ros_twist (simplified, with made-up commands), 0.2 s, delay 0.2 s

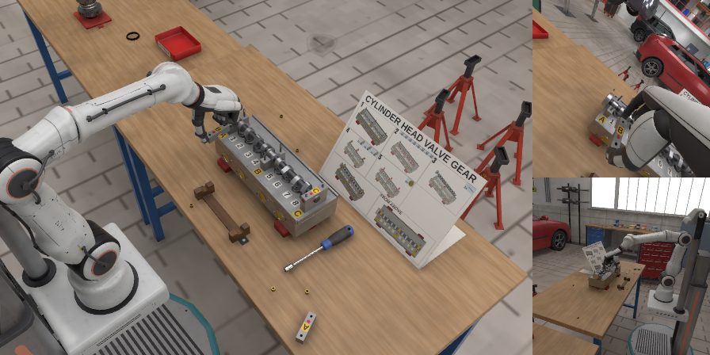R 529 94 184, 0 1 -100, 100 5 0, 46, tips 22 20 177, 21 111 178, 9 64 89, -14 61 79, -31 59 72. Base. Camera -43 -783 1178, 43 49 -76, 75 -66 0

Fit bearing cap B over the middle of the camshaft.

twist: {linear: {x: 0.109, y: -0.197, z: 0.035}, angular: {x: -0.01, y: 0.02, z: -0.18}}
gripper: {position: 0.031}
thumb: {thumb_x: 0.000, thumb_y: 0.000, thumb_z: 0.000}
index: {index_x: 0.000, index_y: 0.000, index_z: 0.000}
middle: {middle_x: 0.000, middle_y: 0.000, middle_z: 0.000}
ring: {ring_x: 0.000, ring_y: 0.000, ring_z: 0.000}
little: {little_x: 0.000, little_y: 0.000, little_z: 0.000}
cmd_vel: {linear: {x: 0.000, y: 0.000}, angular: {z: 0.00}}
